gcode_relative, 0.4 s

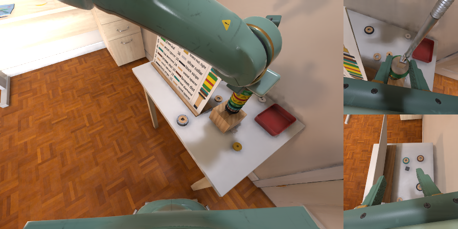R 688 -249 1068, 48 46 -75, 70 -72 0, 63. L 477 -235 919, 42 -57 -71, -81 -59 0, 34. Base. Camera 217 -3 1184, 53 -2 -85, -5 -100 0

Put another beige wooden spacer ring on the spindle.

T2 G91 G1 X-0.4 Y0.6 Z-0.2 A0.0 B0.0 C0.0 S49.5
